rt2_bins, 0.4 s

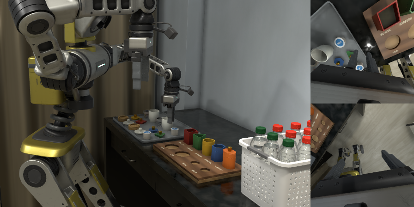R 304 -265 391, 0 0 -100, 0 -100 0, 110. L 330 357 103, 0 0 -100, -17 -99 0, 26. Base. Camera 485 -1259 576, -14 96 -24, 99 14 2

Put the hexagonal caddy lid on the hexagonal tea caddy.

0 128 128 128 128 128 128 0 81 183 118 128 128 128 195 128 128 128
